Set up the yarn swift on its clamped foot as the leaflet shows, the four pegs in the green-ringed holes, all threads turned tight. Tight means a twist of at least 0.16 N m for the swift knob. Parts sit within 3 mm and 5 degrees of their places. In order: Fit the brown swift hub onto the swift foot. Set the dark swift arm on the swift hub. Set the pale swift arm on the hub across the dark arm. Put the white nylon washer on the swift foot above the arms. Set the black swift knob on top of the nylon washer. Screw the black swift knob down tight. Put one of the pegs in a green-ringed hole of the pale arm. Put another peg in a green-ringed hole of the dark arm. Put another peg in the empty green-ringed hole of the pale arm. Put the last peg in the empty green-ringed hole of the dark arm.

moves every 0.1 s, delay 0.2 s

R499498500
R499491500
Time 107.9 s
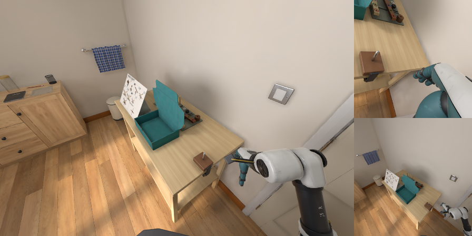C539 R559622320500600500519500598096t515488623i521606624m504606625r487607622l472604602e583624243 E510538

R499479500
R498466500
R499461500
R499471500
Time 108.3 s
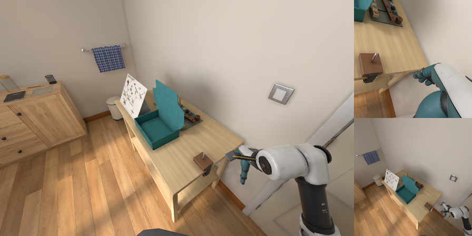C539 R559615320500600500519500598096t515488623i521606624m504606625r487607622l472604602e585621249 E510538

R499487500500500500500
hold
hold
hold
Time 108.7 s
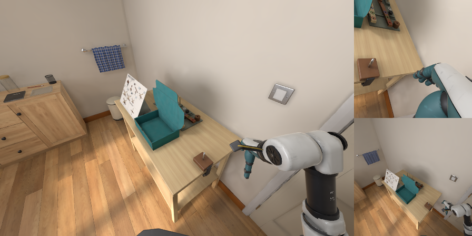C539 R559608320500600500519500598096t515488623i521606624m504606625r487607622l472604602e586618254 E510538

hold
R498498500
hold
hold
hold
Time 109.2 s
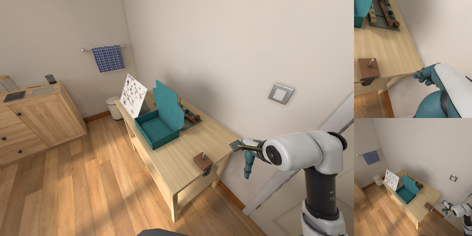C539 R559608320500600500519500598096t515488623i521606624m504606625r487607622l472604602e586618254 E510538

hold
R497498500501500501500
R495498500501499502500
R494498500502499504500
R492498500502500505500
R490498501502500507500
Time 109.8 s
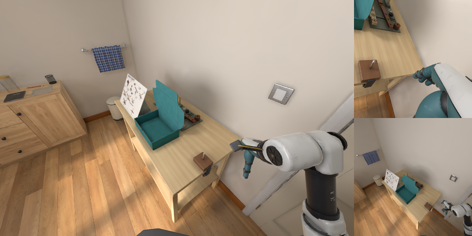C539 R557607320497600502518499598096t515488623i521606624m504606625r487607622l472604602e587618254 E510538

R487498501502499509500
R485497500502500511500
R483496499503500513500
R481494499503500516500
